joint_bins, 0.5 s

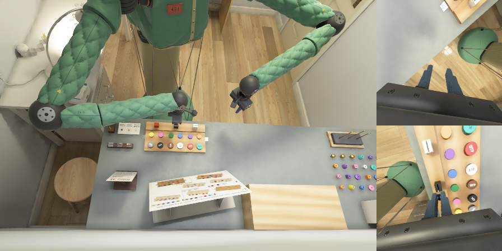R joints 68 50 -104 133 58 -78 23, 475 -147 108, 0 0 -100, 91 -41 0, 9. L joints 79 51 -104 129 69 -77 2, 549 166 171, 0 0 -100, -98 -18 0, 32. Torso joints 838. Base. Camera 918 -395 1143, -34 26 -90, 41 91 10

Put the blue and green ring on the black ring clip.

124 124 127 124 124 129 129 15 128 128 128 128 128 128 128 75 128 128 128 128
